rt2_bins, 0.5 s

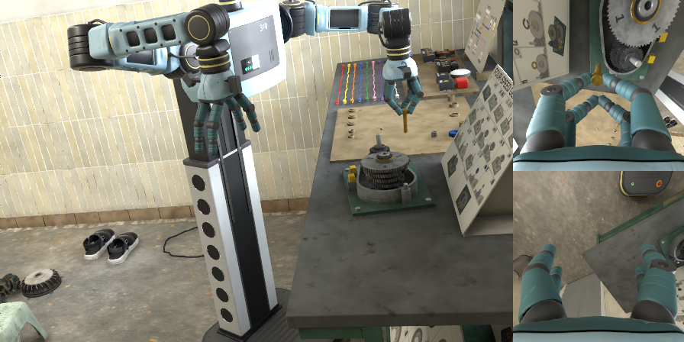R 388 -439 314, 0 0 -100, 0 100 0, 112, tips 19 -66 131, 19 66 131, -19 66 131, -19 -66 131. L 478 128 194, 0 1 -100, -78 -63 -1, 10, tips 19 11 130, 19 -15 131, -19 -6 130, -19 6 130. Base. Camera 1171 -1222 677, -63 68 -37, 77 62 -16

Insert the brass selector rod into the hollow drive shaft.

0 128 127 128 128 128 128 0 128 128 128 128 128 128 128 128 128 128 128 128 128 55 125 128 128 123 255 128 128 128 128 128 128 128 128 128 128 128 128 128 128 128
